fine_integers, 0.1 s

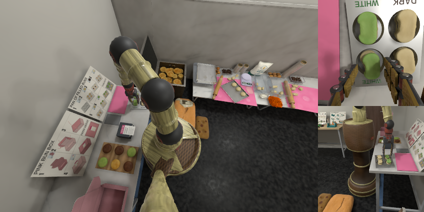R 486 -189 60, 0 0 -100, -86 -51 0, 56. Base. Camera 12 135 1031, 23 -37 -90, -85 -53 0
48559,-18890,6046,27311,-15473,-42,5613,0,0,0

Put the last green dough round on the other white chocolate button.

48132,-18755,8918,26948,-15268,1069,8013,15,-5,1
